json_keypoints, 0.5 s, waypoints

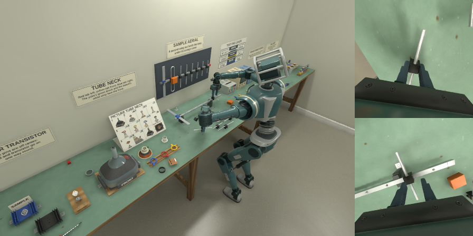R 550 -128 122, 0 -1 -100, -14 -99 1, 37. L 323 304 51, 1 0 -100, 87 -49 1, 25. Base. Camera -446 1325 1113, 58 -55 -60, -68 -74 1
{"right": {"points": [550.6, -127.2, 242.1, 554.3, -99.5, 121.9, 546.4, -156.1, 122.2]}, "left": {"points": [321.4, 304.4, 171.0, 342.4, 293.3, 51.2, 303.0, 315.4, 50.8]}, "base": [0.0, 0.0, 0.000]}

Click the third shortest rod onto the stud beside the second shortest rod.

{"right": {"points": [487.8, -219.7, 227.2, 511.5, -204.1, 107.1, 463.6, -235.4, 107.2]}, "left": {"points": [387.1, 209.0, 195.1, 401.0, 195.2, 75.4, 375.9, 221.4, 74.9]}, "base": [0.2, 0.1, 0.000]}
